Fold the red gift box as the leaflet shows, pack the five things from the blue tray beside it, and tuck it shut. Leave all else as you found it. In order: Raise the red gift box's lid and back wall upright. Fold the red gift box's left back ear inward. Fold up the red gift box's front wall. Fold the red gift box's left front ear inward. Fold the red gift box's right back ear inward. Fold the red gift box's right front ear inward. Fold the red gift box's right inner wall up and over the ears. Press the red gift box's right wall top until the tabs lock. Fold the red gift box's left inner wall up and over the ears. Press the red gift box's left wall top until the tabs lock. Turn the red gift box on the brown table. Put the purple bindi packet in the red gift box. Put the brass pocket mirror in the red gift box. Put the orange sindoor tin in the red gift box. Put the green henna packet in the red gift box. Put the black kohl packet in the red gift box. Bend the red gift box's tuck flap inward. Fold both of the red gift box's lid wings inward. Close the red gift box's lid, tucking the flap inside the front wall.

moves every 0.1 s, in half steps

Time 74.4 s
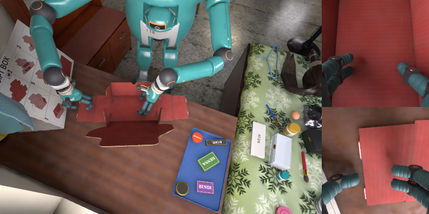C560 R418696360514599500599486505045t500469630i512530631m488530631e386622428 L489695366453588495500505600071t500545645i512457647m488457647e582648404

R501510498
R498510499
R498512499 Lm500488500
R499512497
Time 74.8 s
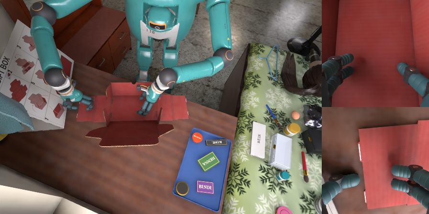C560 R418697360514599500599486505044t500469629i512530631m488530631e386623428 L489695366453588495500505600071t500545645i512457647m488456646e582648404

R499502497 L499502497500500500500
hold
Lm500499500
Rt500499501 Lt500500501m500508500
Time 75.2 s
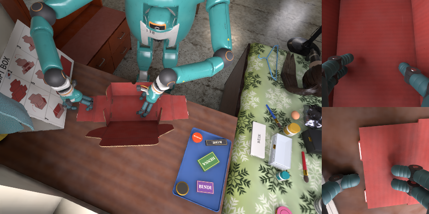C560 R418697360514599500599486505044t500469629i512530631m488530631e386623428 L489695365453588495500505600077t500547645i512457647m488447647e582648404

Lm500510500
Lt500499501
Lt500499500m500504500
Rt500499500 Lt500498500
R506502501 L502512501503500499500
